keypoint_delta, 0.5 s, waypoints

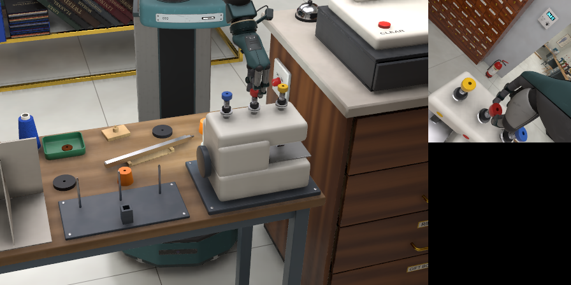R 118 824 1455, 0 100 0, 33 0 -94, 8, tips 6 31 124, 20 63 126, 7 44 70. Camera 1090, 1 56 83, 100 -2 0

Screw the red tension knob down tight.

R498499500498500508504501492t509493500i495507500m500500499
